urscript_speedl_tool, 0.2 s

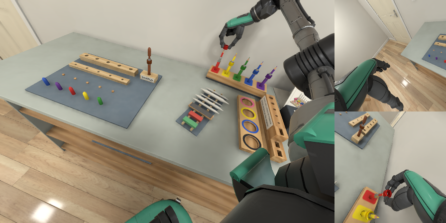R 310 234 643, 7 99 9, -85 1 53, 15, tips 15 30 124, 24 61 125, 6 60 125, -10 43 56, -22 42 51. L -453 -75 98, 0 100 0, 76 0 -65, 96, tips 15 12 123, 21 -106 124, 4 -106 125, -13 -107 122, -28 -104 102. Base. Head -32 39. Camera 1215, 9 76 65, 99 -11 0

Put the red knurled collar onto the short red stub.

speedl(in_tool([0.006, 0.004, 0.079, 0.00, 0.00, 0.00]), a=5) # right
rq_move(254) # right
set_thumb([0.000, 0.000, 0.000]) # right
set_index([0.000, 0.000, 0.000]) # right
set_middle([0.000, 0.000, 0.000]) # right
set_ring([0.000, 0.000, 0.000]) # right
set_little([0.000, 0.000, 0.000]) # right
speedl(in_tool([0.000, 0.000, 0.000, 0.00, 0.00, 0.00]), a=5) # left
rq_move(0) # left
set_thumb([0.000, 0.000, 0.000]) # left
set_index([0.000, 0.000, 0.000]) # left
set_middle([0.000, 0.000, 0.000]) # left
set_ring([0.000, 0.000, 0.000]) # left
set_little([0.000, 0.000, 0.000]) # left
set_base([0.000, 0.000, 0.00])
set_head([0.00, 0.00])
